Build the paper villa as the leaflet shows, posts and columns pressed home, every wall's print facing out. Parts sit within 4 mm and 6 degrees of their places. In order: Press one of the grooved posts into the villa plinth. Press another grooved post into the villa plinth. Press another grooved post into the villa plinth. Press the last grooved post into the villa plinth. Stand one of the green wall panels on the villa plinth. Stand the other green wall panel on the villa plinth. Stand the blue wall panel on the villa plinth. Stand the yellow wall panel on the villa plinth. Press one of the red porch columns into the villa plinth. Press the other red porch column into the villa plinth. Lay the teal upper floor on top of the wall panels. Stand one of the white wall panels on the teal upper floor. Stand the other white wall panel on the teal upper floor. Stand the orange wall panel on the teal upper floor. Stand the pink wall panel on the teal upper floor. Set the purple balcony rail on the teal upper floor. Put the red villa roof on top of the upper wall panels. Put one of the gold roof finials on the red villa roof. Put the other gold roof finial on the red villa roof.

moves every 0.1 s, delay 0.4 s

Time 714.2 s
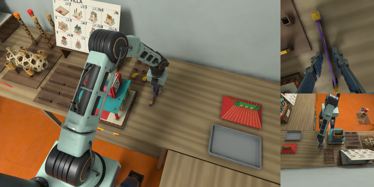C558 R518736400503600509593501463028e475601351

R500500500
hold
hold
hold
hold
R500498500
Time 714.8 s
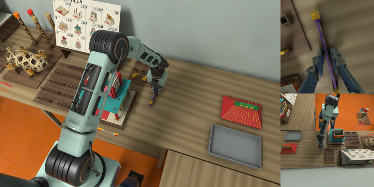C558 R517736400503600509593501463008e475601351

R500490500
R499480499500501500500
R494465496500502500500
R488453493500504500500
R480448489499508500500e468464480
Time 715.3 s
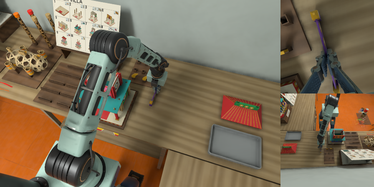C558 R517736400503600509593501463003e475600350

R475449486499511500500
R472449485499512500500
R472449484499514500500
R472449484499516500500
R471448484499517500500
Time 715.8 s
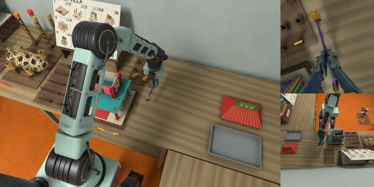C558 R511713396504599510589501455003e462583340

R470449483499519500500
R468455482499521500500
R461471479499527501500
R454487475499532501500
R450496473499535500500
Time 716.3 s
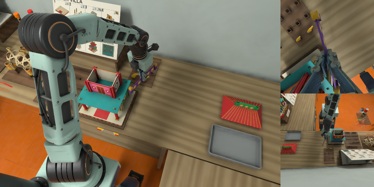C558 R495685388507599509573501431003e445566321

R450498472499535500500
R448500471499534501500
R448503471499532501500
R452514473499528501500
R457526476499522501500
